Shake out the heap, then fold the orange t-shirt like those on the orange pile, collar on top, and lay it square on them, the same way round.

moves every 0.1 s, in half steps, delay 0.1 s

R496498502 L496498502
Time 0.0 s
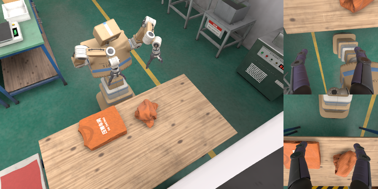C557 R453786472500600500588500547126t500426646i500574647e396712480 L532768505500600500412500453126t500575646i500426647e518705559

R496494502 L496494502
R497484500e506496492 L497484503e497488495
R497470500e509488486 L497470503e497472497
R497458503e510476488 L496456502e494460498
R497450503e509470495 L496448502e487454494
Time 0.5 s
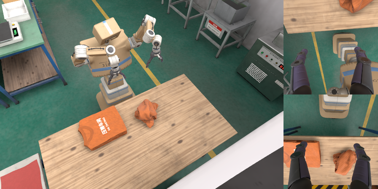C557 R453781472500600500588500547126t500426646i500574647e397711479 L532763506500600500412500453126t500575646i500426647e517702559

R496444502e510466501 L497444500e481454492
R497450500e508466499 L497450500e488456493
R497452500e508464499 L497450500e492458494
R497456503e506464500 L497454500e500458494
R496454502e503460503 L496454502e498458493
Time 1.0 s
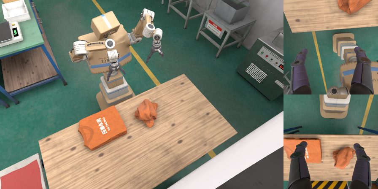C557 R453768472500600500588500547126t500426646i500574647e399701478 L532750505500600500412500453126t500575646i500426647e514689559

R497454500e503458503 L497454503e500460494
R497454500e503458503 L496454502e498460493
R496456502e503460503 L497456500e498460493
R496458502e503460500 L497456500e500460494
R497456500e502460501 L497454500e500460494
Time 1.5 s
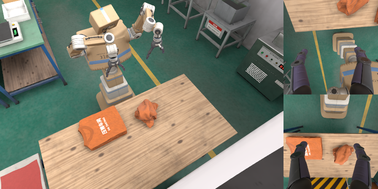C557 R453756472500600500588500547126t500426646i500574647e399689479 L532738505500600500412500453126t500575646i500426647e513678558

R497458500e503460500 L496458502e501460496
R496466502e501464493 L496466502e507460501
R496480502e501478493 L497480503e510474501
hold
hold
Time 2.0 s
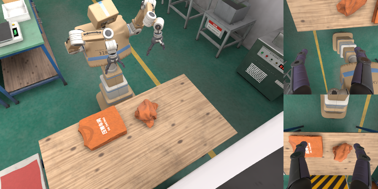C557 R453748472500600500588500547126t500426646i500574647e399679478 L532730505500600500412500453126t500575646i500426647e515667559

hold
hold
hold
B501502500
B506508500
B513517500
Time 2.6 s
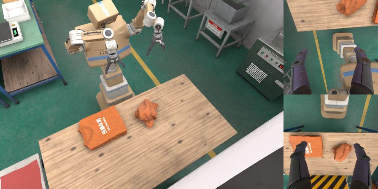C557 R453748472500600500588500547126t500426646i500574647e399679478 L532730505500600500412500453126t500575646i500426647e515667559

R504500501 B521528500
B527537500
B532543500
B536548500
L495496503 B537550500
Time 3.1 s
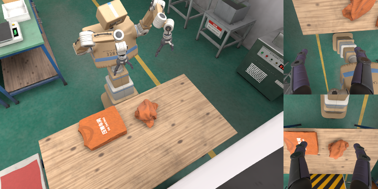C557 R473749469500600500588500547126t500426646i500574647e419680475 L552730502500600500412500453126t500575646i500426647e535668556

B537550500
B536548500
B533544500
B527537501
B521528501
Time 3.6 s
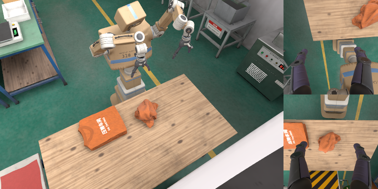C557 R506748464499600500588500547126t500426646i500574647e451679470 L585730497500600500412500453126t500575646i500426647e567667551

B515520500
hold
hold
hold
hold
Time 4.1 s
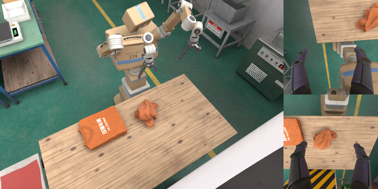C557 R516748463500600500588500547126t500426646i500574647e460679468 L595730496500600500412500453126t500575646i500426647e577667550

hold
hold
L499498502
hold
hold
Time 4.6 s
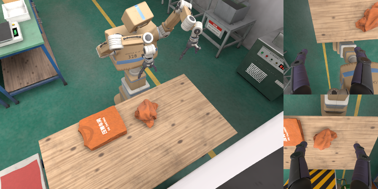C557 R516748463499600500588500547126t500426646i500574647e461679468 L595730496500600500412500453126t500575646i500426647e577667550

hold
R497510487498502499500t500504500i500496500
R498522472494504498500t500512500i500488500e493504489
R496536452490506497500e488502487
R494546442488506495500t500510499i500490499e489506483
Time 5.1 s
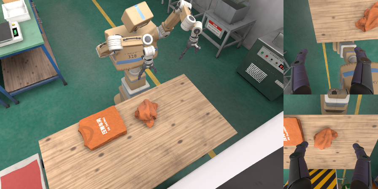C557 R516751460500600498589501546122t500431646i500569647e461680467 L595730496500600500412500453126t500575646i500426647e577667550

R496552439490506494500t500507500i500490500e491514477
R497556438488508493500t500506500i500489500e496524471
R496558442487508494500t500505500i500490500e500530466
R497560445487508494500t500506500i500496500e502538463
R498564446487508494500t500507500i500496500e505544463
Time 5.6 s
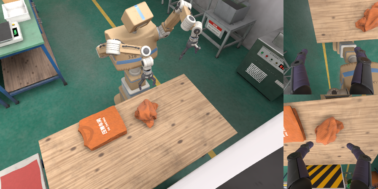C557 R516766443504599488592501540091t500444646i500552647e459684461 L595730496500600500412500453126t500575646i500426647e577667550

R500566448487508494500t500500501i500493500
R500566450485508493500t500511501i500474498
R500568453485508493500t500502500i500499500
R500572456487508494500i500502500
R501574459487508494500t500498499i500513500
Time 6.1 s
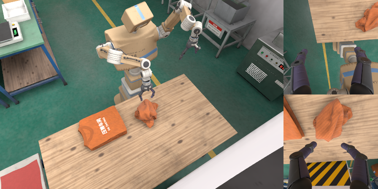C557 R516784429508597476595501532065t500454647i500535646e460696452 L594730496500600500412500453126t500575646i500426647e577667550

R502572463488506495500
R503572466490504497500e522550490
R504574470
R506576471497502497500
R505578473e514580486
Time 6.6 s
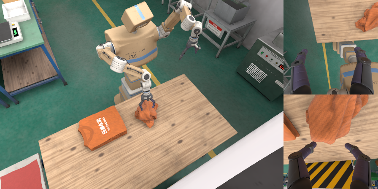C557 R518805418509594468596501528079t500452646i500548646e465710448 L594730496500600500412500453126t500575646i500426647e577667550

R502578476e509584486
R501564483e508572494
R501544490e505552497
R500522497e503534497
Re501514498
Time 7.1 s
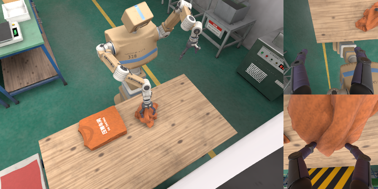C557 R519823412509594467596500527080t500452646i500548646e468728445 L594730496500600500412500453126t500575646i500426647e577667550

Rt500499500
hold
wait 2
R496496502
R495494503
hold
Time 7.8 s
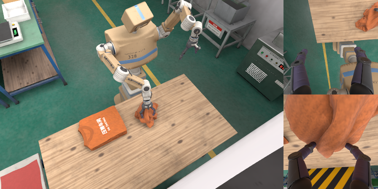C557 R519824412509594467596500527080t500451646i500548646e467729445 L595730496500600500412500453126t500575646i500426647e577667550

Rt500501500
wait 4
Rt500503500i500496500
Rt500504500i500495500
Rt500504500i500494500
Rt500503500i500495500
Rt500503500i500495500
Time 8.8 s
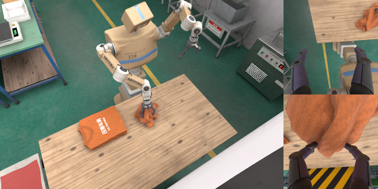C557 R519824412509594467596500527072t500455646i500543646e467729445 L594730496500600500412500453126t500575646i500426647e577667550

Rt500504500i500495500
Rt500505500i500495500
Rt500505500i500495500
Rt500505500i500495500
Rt500505500i500495500
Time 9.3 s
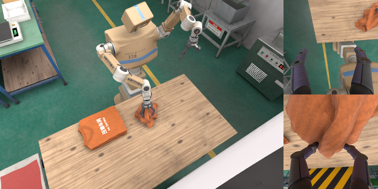C557 R519824412509594467596500527060t500461646i500537646e467729445 L594730496500600500412500453126t500575646i500426647e577667550

Rt500505500i500495500
Rt500505500i500495500
Rt500505500i500495500
Rt500505500i500495500
Rt500505500i500495500
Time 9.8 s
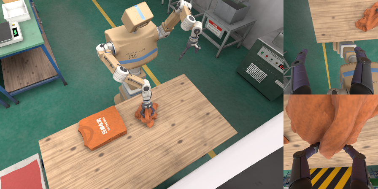C557 R519824412509594467596500527047t500467646i500531647e467729445 L594730496500600500412500453126t500575646i500426647e577667550

Rt500505500i500495500
Rt500506500i500495500
Rt500506500i500495500
Rt500506500i500495500
Rt500506500i500495500
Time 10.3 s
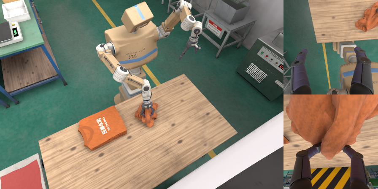C557 R519824412509594467596500527033t500475646i500525647e467729445 L594730496500600500412500453126t500575646i500426647e577667550

Rt500506500i500495500
Rt500506500i500494500
Rt500506500i500494500
Rt500506499i500494499
Rt500507499i500493499
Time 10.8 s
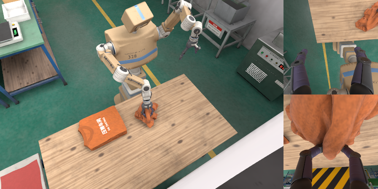C557 R519824412509594467596500527020t500483647i500519647e467729445 L594730496500600500412500453126t500575646i500426647e577667550

Rt500506499
Rt500506500i500494500
Rt500505500i500494500
Rt500506499i500493499
Rt500507499i500492499
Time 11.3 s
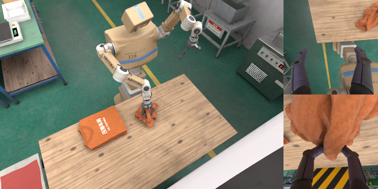C557 R519824412509594467596500527009t500489647i500515648e467729445 L594730496500600500412500453126t500575646i500426647e577667550

Rt500507499i500491498
Rt500511495i500481492
Rt500524486i500462478
Rt500534476i500450462
Rt500534476i500450461
hold
Rt500533477i500451462
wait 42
R500476503496498499500
R503450505493494496500
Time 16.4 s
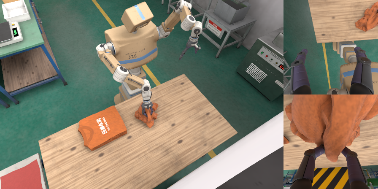C557 R519824412509594467596500527004t500493646i500513648e467729445 L595730496500600500412500453126t500575646i500426647e577667550

R508420509487490494500
R509402511484490494500
R512392510482490493500e489430509
R515388513481488492500e488428514
R515390513481488495500e489434517
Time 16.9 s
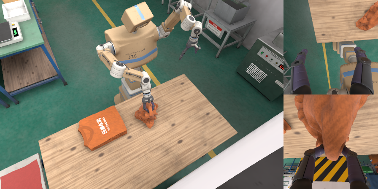C557 R522803413517589457594499535003t500493646i500513648e463714445 L594730496500600500412500453126t500575646i500426647e577667550

R515392513482488493500e489440519
R517394511482488493500e488442521
R518394513481488492500e488444524
R520394514481488489500e485448524
R520394514479488488500
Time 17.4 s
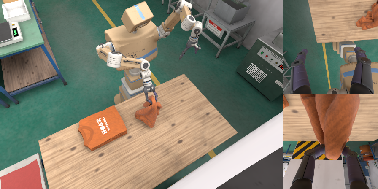C557 R527774416529578445589500545003t500493646i500513648e459697450 L594730496500600500412500453126t500575646i500426647e577667550

R522394514477486484500
R524396515477486484500
R528396516479486482500
R531396516479486482500e485466524
R531398516479486482500e487468525
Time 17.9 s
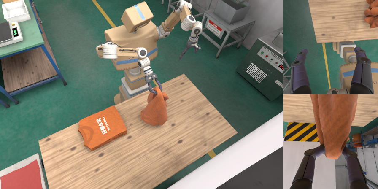C557 R535747419546561435583498556003t500493646i500513648e453686456 L594730496500600500412500453126t500575646i500426647e577667550

R530398514477488484500
R530396514476488482500
R528398513477486481500
R524396512477486481500
R521396512479486482500e480484512
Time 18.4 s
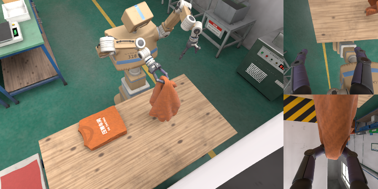C557 R544719423562539432575498566003t500494646i500513648e449678462 L595730496500600500412500453126t500575646i500426647e577667550

R517396511479486482500e478484510
R514392509477486481500e475488505
R509392508478488479500e477492502
R506394508483490480500e483494501
R506390508484490479500e485494503
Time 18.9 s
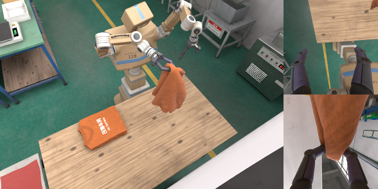C557 R550691425574514434566500575003t500494645i500514648e443674465 L594730496500600500412500453126t500575646i500426647e577667550

R505392509484490479500
R505392509484492479500
R502392510484492479500
R502392510484492479500e499496504
R501390508484490479500e500496506
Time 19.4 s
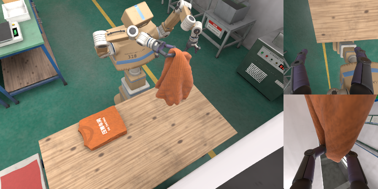C557 R552662427579491440560499580003t500494645i500514648e440672466 L594730496500600500412500453126t500575646i500426647e577667550

R499392510484490479500e506498505
R497396510484492479500e510500503
R496414507486494483500e512502502
R495436506490494487500e511502499
R496466505
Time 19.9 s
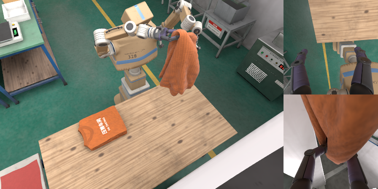C557 R553635429580470448554500584003t500494645i500514648e442671469 L594730496500600500412500453126t500575646i500426647e577667550

hold
R497496503497500497500
hold
hold
R496498502
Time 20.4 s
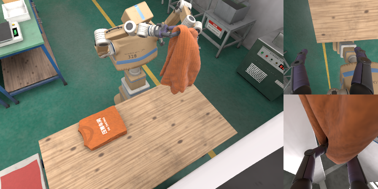C557 R552630429580466450553500585003t500494645i500514648e442671469 L594730496500600500412500453126t500575646i500426647e577667550

hold
hold
R499594502503500505500
R499690502507500511500e467532443
R494690500508500512500e476532451
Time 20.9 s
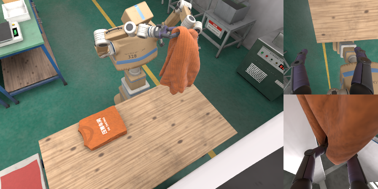C557 R553638430580467450553500585003t500494645i500514648e440672466 L595730496500600500412500453126t500575646i500426647e577667550

R494596500508500512500e491514482
R497496503508500512500e499494510
R498412506507500511500
R496366505505500509500
R497350503506500508500e541468560
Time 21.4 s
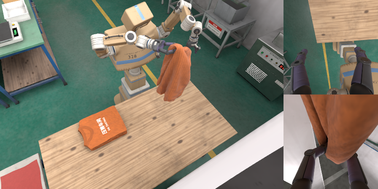C557 R553656429583479448553500585003t500494645i500514648e437674464 L594730496500600500412500453126t500575646i500426647e577667550

R497368500506500508500e558474567
R496422502507500511500e551488551
R495490503507500511500e524500515
R496568502505500507500e480518455
R494622498e459542408
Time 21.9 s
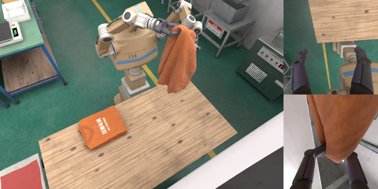C557 R553632430585491447553500585003t500494645i500514648e447668476 L595730496500600500412500453126t500575646i500426647e577667550

R493640499e462554405
R494636500498500499500e474548428
R498598506
R499538507500500500500
R498464506
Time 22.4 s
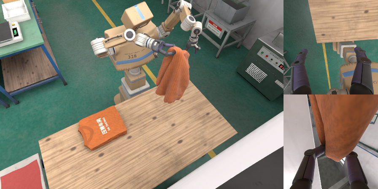C557 R552665429584491447553500585003t500494645i500514648e438679457 L594730495500600500412500453126t500575646i500426647e577667550

R497398503
R497362503
R499356502e549462572
R497382503
R495436503
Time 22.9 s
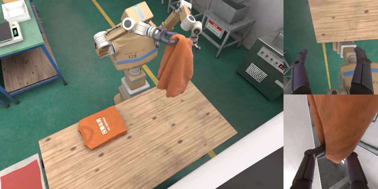C557 R553641429585492447553500585003t500494645i500514648e445672468 L594730496500600500412500453126t500575646i500426647e577667550

R496508499
R497586497e471540423
R494634498e463560398
R493646499e467562415
R496638505e476554438
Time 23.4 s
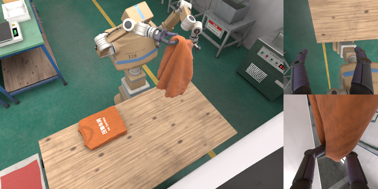C557 R553649429584492447553500585003t500494645i500514648e443677461 L594730496500600500412500453126t500575646i500426647e577667549

R496580507
R498526506
hold
hold
hold
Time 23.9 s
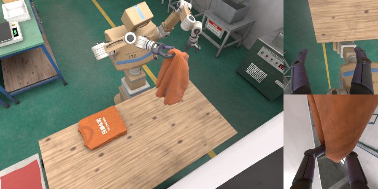C557 R552668430584491447553500585003t500494645i500514648e440684453 L594730496500600500412500453126t500575646i500426647e577667550

R496496502
hold
E492490
E477471
E464455
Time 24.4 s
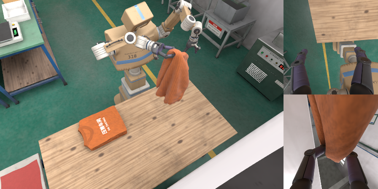C557 R552668429584492447553500585003t500494645i500514648e440684453 L594730496500600500412500453126t500575646i500426647e577667550

E464456
hold
hold
hold
hold
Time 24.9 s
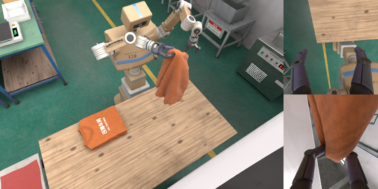C557 R552668429584492447553500585003t500494645i500514648e440684453 L594730496500600500412500453126t500575646i500426647e577667550

hold
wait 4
L500504500496494502500t500495500i500506500
L505510496491486506500t500488500i500512500
L510516495488480512500t500488500i500512500
L513520494485476514500t500490500i500511500
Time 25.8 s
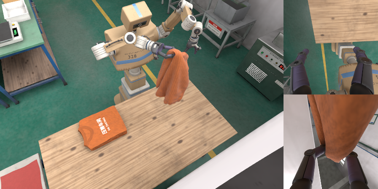C557 R552668429584492447553500585003t500494645i500514648e440684453 L595731495498600497414497449120t500569646i500432647e581669551

L512522491482472515500t500493500i500510500
L511522490482470515500t500495500i500504500
L509520489482470515500t500495500i500504500
L507520488482472515500t500502500i500506500
L506520490483472516500t500489501i500526499
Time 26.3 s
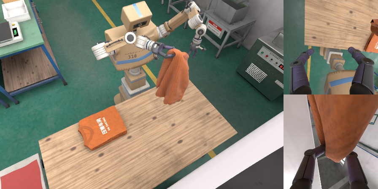C557 R552668430584492447553500585003t500494645i500514648e440684453 L599738492487597480431477431095t500556646i500444647e599677560

L506520490483470516500t500498500i500501500
L506518490482472515500t500489500i500511500
L505518491482472515500t500503499i500488500
L503516490485472517500
L503516490489472519500
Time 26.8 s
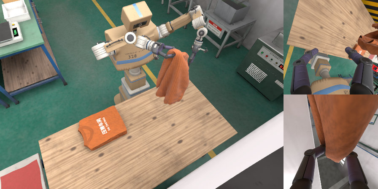C557 R553668430584492447553500585003t500494645i500514648e440684453 L601743488481590461456457421075t500548647i500457647e611690570

L503516490494476522500
L502516489501478526500
L503516488503480530500
L501516487505480531500
L500516488505480531500
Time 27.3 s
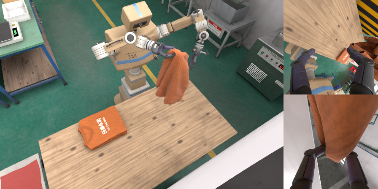C557 R552668430584492447553500585003t500494645i500514648e439684453 L602748484472584453485448416089t500553646i500448647e616698573

L497514489505480531500
L496514488503480530500
L494514487503480530500
L494514487505480531500
L492514486505480531500
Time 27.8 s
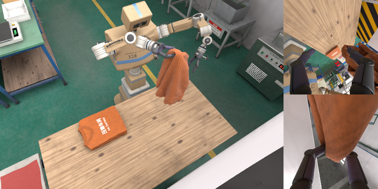C557 R553668430584492447553500585003t500494645i500514648e439684453 L602753480458576450516452414089t500553646i500447647e619706572

L490514485503480530500
L490514485503480530500
L489512487505480531500
L488512486505480531500
L488512486503480530500
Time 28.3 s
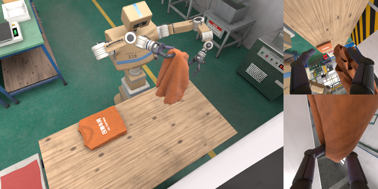C557 R553668430584492447553500585003t500494645i500514648e439684453 L600757476448565445544465417089t500553646i500447647e622714572

L485512486503480530500
L485512486505480531500
L485510486505480531500
L483510485505480531500
L480510486503480530500
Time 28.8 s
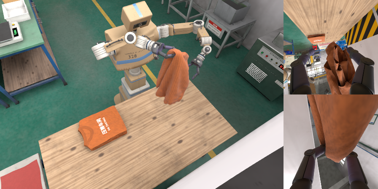C557 R553668430584492447553500585003t500494645i500514648e439684453 L597761472442552437566485426089t500553646i500447647e624722574

L484508488503484523500
L488504493501488517500
L492500498501494510500
hold
hold
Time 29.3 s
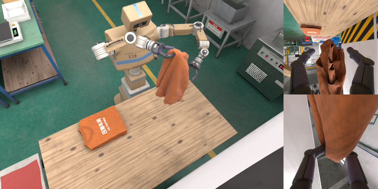C557 R552668430584492447553500585003t500494645i500514648e439684453 L594763469441542431576500435089t500553646i500447647e624727575

hold
hold
hold
L495494501
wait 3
L489498491495502504500t500493500i500510500
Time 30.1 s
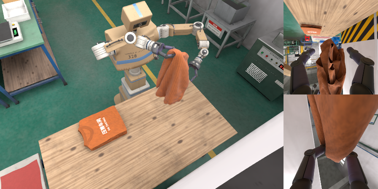C557 R553668430584492447553500585003t500494645i500514648e439684453 L594763469441542431576500435089t500553646i500447647e624727575

L478500478490504508500
L468502464485508514500i500504500
L462502454480510518500t500499500i500503500e500526449
L458504449479510520500
L457504448479510520500t500499500
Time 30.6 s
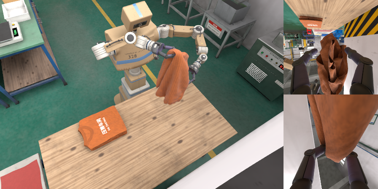C557 R553668429584492447553500585003t500494645i500514648e439684453 L587763460433527431572501430075t500547646i500455647e624731568

L458502449479510520500t500497500
L461502453479510520500t500501500
L465504460482508517500t500495500i500510499
L474502473487506513500t500498500i500501500
L484498488t500492500i500511499
